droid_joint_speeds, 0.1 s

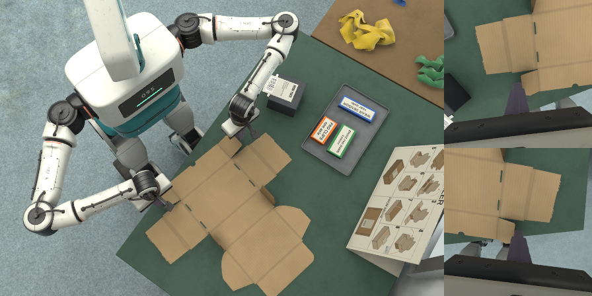R joints 91 49 -89 122 92 -91 73, 373 -181 856, 0 0 -100, 2 -100 0, 0. L joints 98 51 -97 124 94 -87 73, 368 191 856, 0 0 -100, 1 -100 0, 0. Torso joints 278. Base. Camera 773 -208 2346, -26 20 -94, 64 77 -1

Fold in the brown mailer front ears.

[-0.07, 0.19, -0.03, 0.04, -0.09, 0.04, -0.15, 1.00, -0.06, 0.18, -0.04, 0.02, -0.09, 0.03, -0.16, 1.00, 0.000, 0.000, 0.000, 0.00]
